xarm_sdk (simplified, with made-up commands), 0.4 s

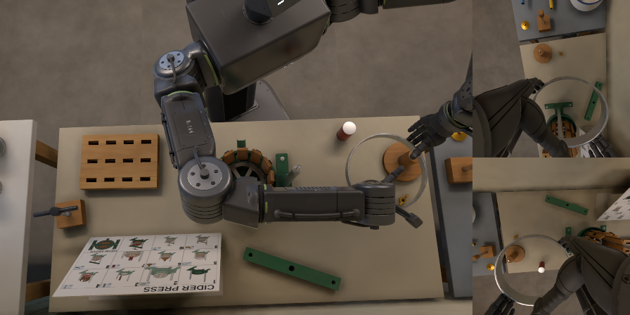R 487 64 1175, -25 81 -54, 16 -51 -84, 81, tips 13 -31 89, 18 110 90, 3 111 90, -10 111 88, -26 106 69. L 465 155 1176, 13 -83 -53, 9 -53 84, 81, tips 13 31 89, 18 -111 90, 3 -111 90, -10 -111 88, -26 -105 70. Base. Camera 448 -273 2048, -18 10 -98, 48 88 0
right.set_servo_cartesian([487.1, 64.1, 1174.9, -122.5, 0.0, 16.9])
right.set_gripper_position(850)
right.move_thumb(13.2, -30.9, 89.3)
right.move_index(17.8, 109.7, 89.5)
right.move_middle(3.2, 111.2, 90.3)
right.move_ring(-10.3, 111.2, 87.5)
right.move_little(-26.0, 105.6, 69.3)
left.set_servo_cartesian([464.7, 155.2, 1175.6, 122.3, 0.5, 9.4])
left.set_gripper_position(850)
left.move_thumb(12.6, 31.2, 88.6)
left.move_index(18.0, -110.5, 89.5)
left.move_middle(3.3, -111.3, 90.4)
left.move_ring(-10.2, -111.2, 88.1)
left.move_little(-25.7, -104.9, 70.2)
base.move(0.0, 0.0, 0.0)

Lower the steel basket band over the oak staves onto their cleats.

right.set_servo_cartesian([484.3, 72.7, 1175.3, -120.2, 0.0, 17.1])
right.move_thumb(13.2, -31.1, 89.2)
right.move_index(16.8, 97.3, 96.5)
right.move_middle(5.2, 91.7, 98.2)
right.move_ring(-10.3, 111.0, 87.6)
right.move_little(-26.0, 105.8, 69.2)
left.set_servo_cartesian([466.0, 148.3, 1176.1, 120.0, 0.2, 9.2])
left.move_thumb(12.5, 31.3, 88.5)
left.move_index(17.0, -94.6, 97.5)
left.move_middle(4.3, -93.1, 98.5)
left.move_ring(-10.1, -111.2, 88.1)
left.move_little(-25.5, -105.6, 69.3)
base.move(-4.5, 43.2, -10.3)
